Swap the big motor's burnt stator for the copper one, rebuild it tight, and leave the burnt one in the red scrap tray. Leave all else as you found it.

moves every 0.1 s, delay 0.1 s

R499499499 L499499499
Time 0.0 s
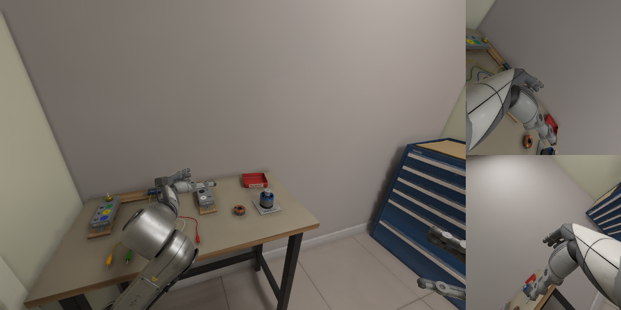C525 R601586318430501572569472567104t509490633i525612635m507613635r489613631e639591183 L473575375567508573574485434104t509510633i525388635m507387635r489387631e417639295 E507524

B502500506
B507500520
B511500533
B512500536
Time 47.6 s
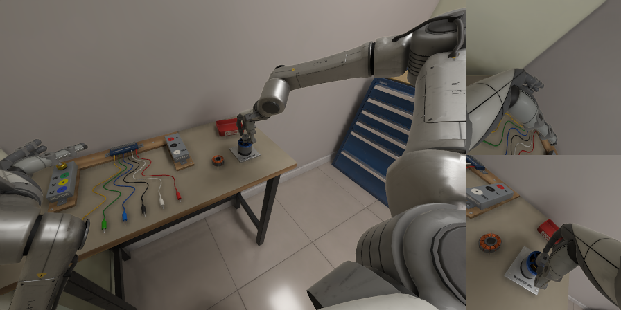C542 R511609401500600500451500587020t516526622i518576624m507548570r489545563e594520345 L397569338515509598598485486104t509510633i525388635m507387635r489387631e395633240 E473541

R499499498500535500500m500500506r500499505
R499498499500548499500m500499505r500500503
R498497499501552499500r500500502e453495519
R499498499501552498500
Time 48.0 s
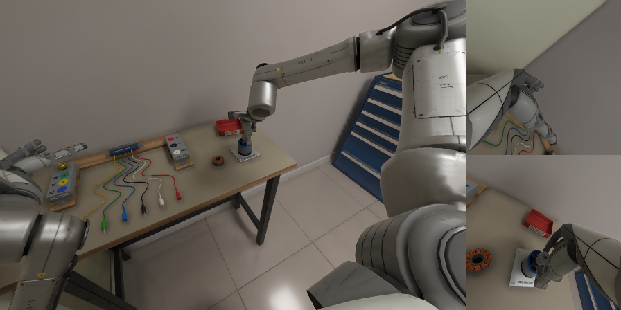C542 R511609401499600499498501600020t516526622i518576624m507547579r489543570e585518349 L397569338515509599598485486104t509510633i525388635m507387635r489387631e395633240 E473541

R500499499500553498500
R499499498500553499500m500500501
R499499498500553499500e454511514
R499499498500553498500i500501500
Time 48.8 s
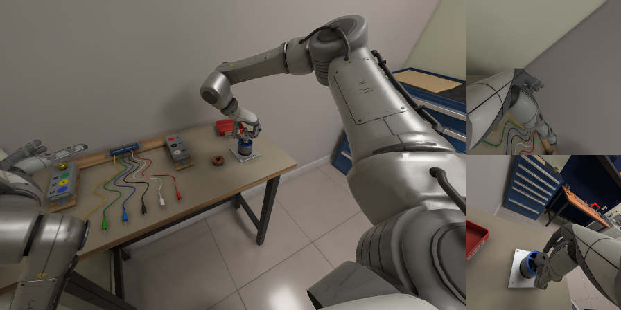C542 R511609401499600500600501510020t516525622i518576624m507547580r489543571e553526360 L397569337515509599598485487104t509510633i525388635m507387635r489387631e396633239 E473541

R500500499500552500500e485519504
R501499499500552500500
R500498499500552500500
R501500499500552500500
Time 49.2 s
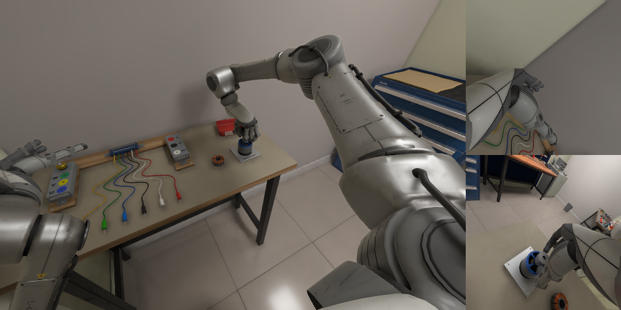C542 R511609401500600500570500428020t516525622i518577624m507547580r489543571e548534361 L397569337515509598598485486104t509510633i525388635m507387635r489387631e396633239 E473541

R501500500500552501500e518515501
R501499499500548501500t501502500i500498500
R500498499500535501500t501505500i500495500
R500499499500521501500
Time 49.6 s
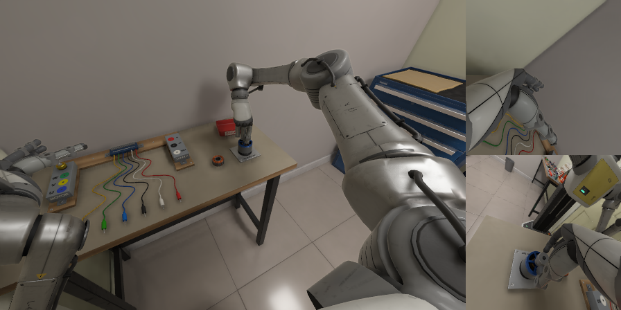C542 R511609401501600500500500400020t516526622i518576624m507547580r489543571e556540362 L397569337515509598598485486104t509510633i525388635m507387635r489387631e396633239 E473541

R500499499500509501500t501505500i501495500
R500499498500500501500t500501499i500499499m500500499
R500499498501491501500t500505498i500496498m500500497r500500498
R500499498501480500500t500509497i501492496m500500496r500500497
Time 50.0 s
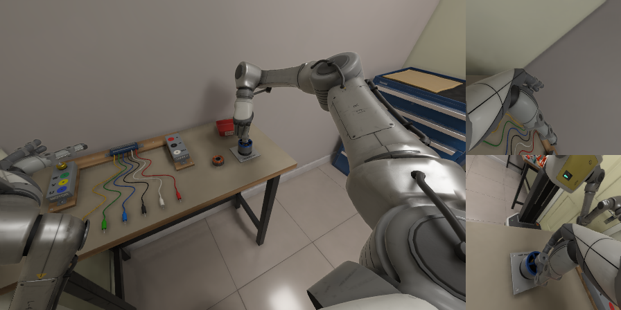C542 R511609401500600499482499402013t516530622i518571624m507547580r489543571e561541361 L397569337515509598598485486104t509510633i525388635m507387635r489387631e396633239 E473541

R500499498500465500500t501511497i502491496r500500497
R499498497500453500500t501511498i502490497m500500497r500500497
R500498497500448499500t500511498m500500497r500500497
R500498498501447499500t500510497m500500497r500500497
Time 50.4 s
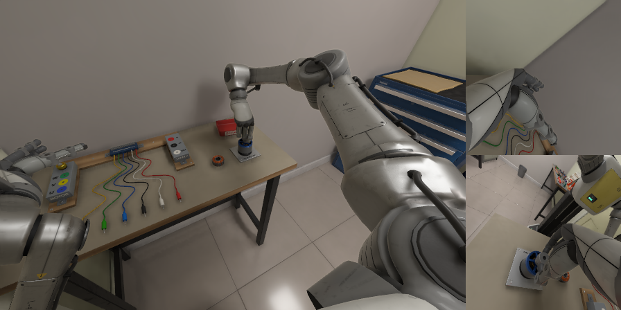C542 R511609401499600500521500402011t517531621i518570622m507547576r489543568e552539362 L397569337515509598598485486104t509510633i525388635m507387635r489387631e396633239 E473541

R500498498501448499500t501511497m500500497r500501497
R501498498500448499500t501510498i501491497m500500497r500501497e493477496
R500499498500447500500t501510498m500500497r500501497
R500498498500447500500t501509498i501492497m500500497r500501497
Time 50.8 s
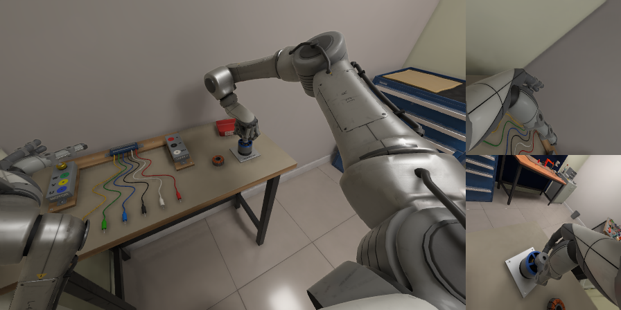C542 R511609400500600500589500455011t517531622i519569623m507547572r489544564e548530361 L397569337515509598598485486104t509510633i525388635m507387635r489387631e396633239 E473541

R501498499500447500500t501509497m500501497
R501499499501448500500t501508498i501493497r500501499e519478492
R500499499501448500500t501507498m500501499r500502499
R500498499500448500500t500507498m500501499
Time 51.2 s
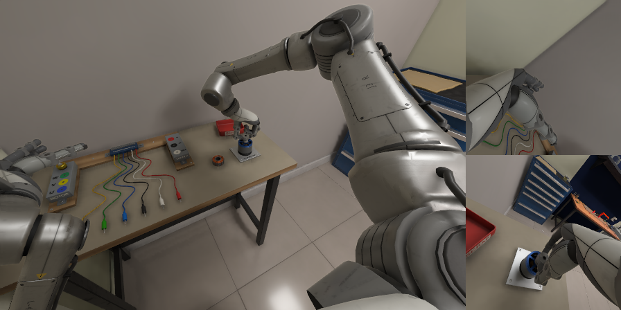C542 R511609401500600500594500533011t517532622i518570623m507548568r489545561e555520357 L397569337515509598598485486104t509510633i525388635m507387635r489387631e396633240 E473541

R500498499500448500500t500508498i501492497
R500499499500448501500t501510498i502490497
R500499499500448501500t501510498e544497486
R500498498500448501500t501509498
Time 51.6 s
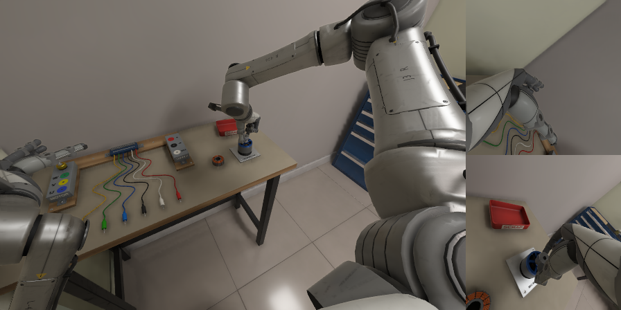C542 R511609401501600499542500591012t517532622i518570623m507549567r489547560e572515353 L397569337515509598598485486104t509510633i525388635m507387635r489387631e396633240 E473541

R500499498500449501500t501508497i501492497
R499499499500453501500t500506498i500492497
R499499499500466502500t500505499i500494498
R499499499500479502500t500505499
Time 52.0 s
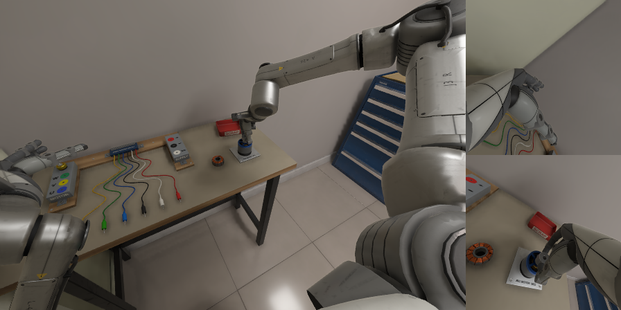C542 R511609401502600500468501595011t517532622i518571623m507549567r489547560e589517346 L397569338515509598598485486104t509510633i525388635m507387635r489387631e395633239 E473541

R499499499500490501500t500506498i501492497
Rt500506498i501493497
Rt500506498
Rt500507498
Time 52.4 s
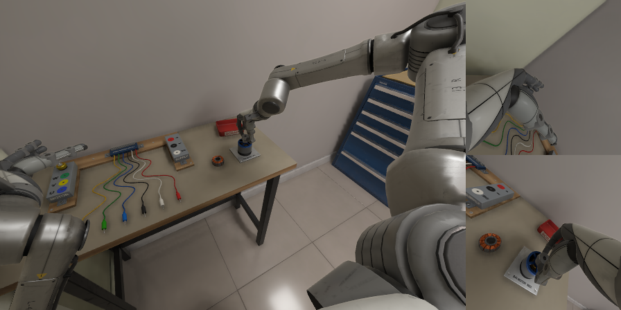C542 R511609401500600500450500586012t517532622i518570623m507549567r489547560e593519345 L397569338515509598598485486104t509510633i525388635m507387635r489387631e395633239 E473541

R500497498t500509498i501491497e496498501
R500490498t501509498e498495499
R500484499500501500500t501509498
R502484501500504500500t500509498
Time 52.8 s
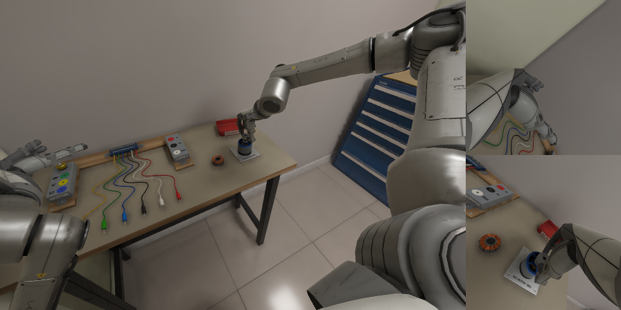C542 R511608401500600500450500587012t517532622i518570623m507549567r489547560e593517344 L397569337515509598598485486104t509510633i525388635m507387635r489387631e396633239 E473541

R505488503500508500500t500508498i501492498
R507497507500513500500t500507498
R509504509500517500500t500507498i501493498
R510507509500519499500t500506498i501494497
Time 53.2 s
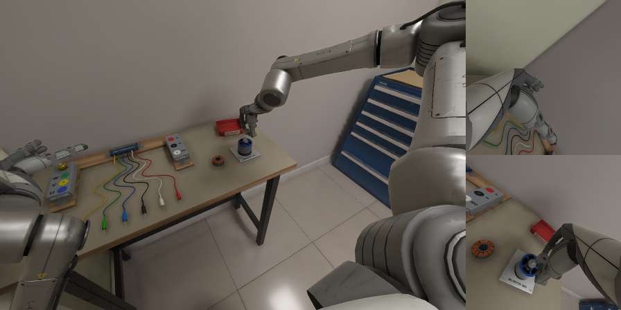C542 R513604403500600500460500592012t517532622i518570624m507549567r489547560e594516343 L397569338515509598598485486104t509510633i525388635m507387635r489387631e395633240 E473541

R511508509500519499500t500505499i501495498
R511508510501518500500t500504499i501496498m500500501r500499501
R511508510501518500500t500505499i501494498e485500508
R511508509500519499500
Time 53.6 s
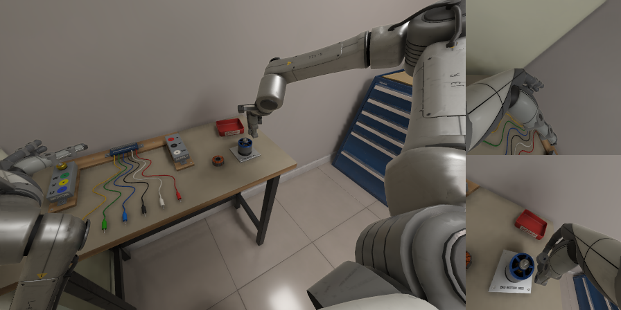C542 R518607408499600500488500599012t517531622i518570624m507549568r489547560e590516345 L397569338515509598598485486104t509510633i525388635m507387635r489387631e396633239 E473541

R511507509500519499500t500506498
R510507509500519499500t500506498
R511507510500519499500t500506498r500501499
R511508510501518499500t500506499i501493498m500500499
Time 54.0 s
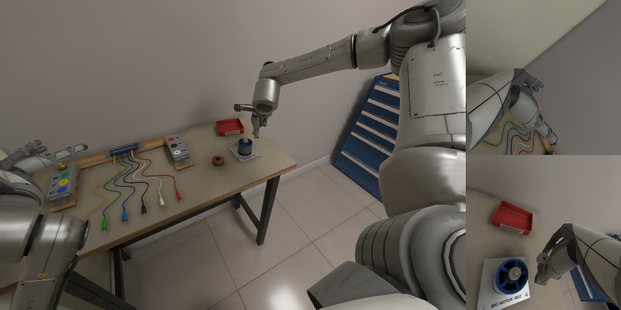C542 R523611413500600499517501599012t517532622i518570623m507549568r489546561e585517349 L397569338515509598598485486104t509510633i525388635m507387635r489387631e396633239 E473541

R511509510501518500500t500507498i501492497
R510511509500518500500t500507498
R509514508500516499500t500507498i501493497
R506521505500511499500t500506499
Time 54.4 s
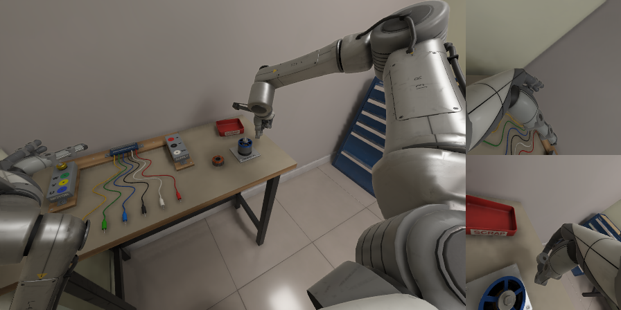C542 R528616417499600499544501590012t517532622i518570623m507549567r489547560e579520352 L397569338515509598598485486104t509510633i525388635m507387635r489387631e396633239 E473541

R503523502501506500500t500506498
R501519500t500507498
R501512499
R500507499500500499500t500508498
